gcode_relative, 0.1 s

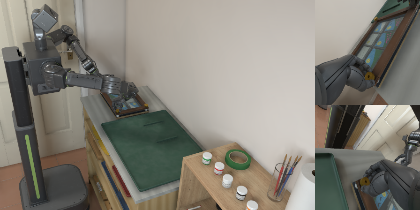R 442 -150 898, 0 -1 -100, -53 85 -1, 16, tips 10 24 104, 20 54 105, 4 52 103, -8 34 52, -17 33 47. L 440 160 897, -2 1 -100, -92 38 2, 17, tips 13 -25 104, 20 -54 105, 5 -55 104, -8 -33 52, -18 -33 47. Base. Camera -142 -1773 2000, 40 75 -52, 90 -44 6

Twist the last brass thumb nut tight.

T1 G91 G1 X0.2 Y0.7 Z0.6 A0.2 B0.0 C-4.0 S1.3
T1 M100 (thumb) -0.7 -4.2 3.2
T1 M100 (index) 0.7 3.2 1.5
T1 M100 (middle) 0.3 2.2 1.1
T1 M100 (ring) 0.0 0.0 -1.0
T1 M100 (little) -0.4 -0.5 -1.4
T2 G91 G1 X0.4 Y-0.4 Z0.4 A0.0 B-0.3 C-4.7 S1.3
T2 M100 (thumb) -0.2 1.9 1.2
T2 M100 (ring) 0.0 0.1 -1.0
T2 M100 (little) 0.8 -1.0 -1.1
